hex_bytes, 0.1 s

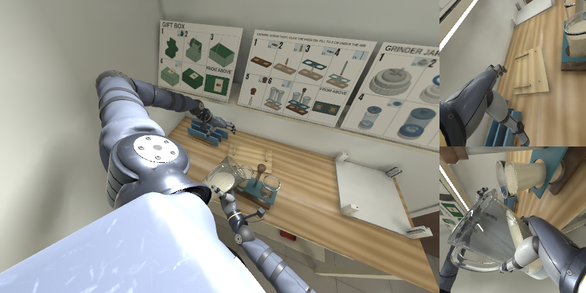R -11 582 287, -67 -46 58, 19 66 73, 96, tips 14 -8 124, 20 111 121, 3 107 125, -13 106 121, -29 105 102. L -1 591 569, 0 100 0, -98 0 -19, 96, tips 15 36 106, 21 -130 107, 4 -131 108, -13 -131 105, -31 -124 85. Base. Head 55 50. Camera 776, 0 77 64, 100 0 0

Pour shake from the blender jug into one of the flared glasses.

7F88087FF8087C87A317D800800800800800800800800800800800800800800800800800800800800800000800800800800800800800800800800800800800800800800800800800800
